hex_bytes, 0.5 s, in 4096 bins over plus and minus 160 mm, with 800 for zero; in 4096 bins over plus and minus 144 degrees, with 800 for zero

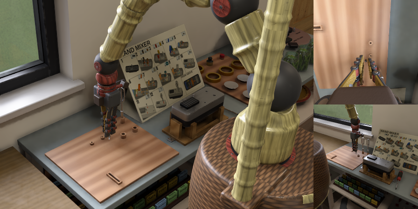R -138 977 1311, 0 100 0, -71 0 71, 13. Base. Camera 1038, 2 55 84, 100 -5 0

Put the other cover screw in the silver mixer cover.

8038138F2800800803D08800800800
